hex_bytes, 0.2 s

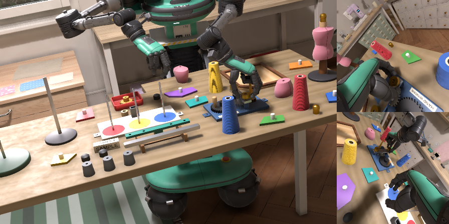R -110 530 1481, 0 100 0, 78 0 -63, 30, tips 15 24 125, 24 69 125, 6 69 126, -10 40 66, -22 39 60. L 168 606 1362, -2 100 -1, -98 -1 18, 32, tips 15 -23 124, 24 -71 125, 6 -71 125, -10 -40 66, -22 -40 59. Camera 671, -6 42 91, 99 14 0

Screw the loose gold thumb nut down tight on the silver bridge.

7FF7FF800800800800AFA800800800800800800800800800800800800800800800800801800800800800C187F97C680080282D800800826800800800800800800800
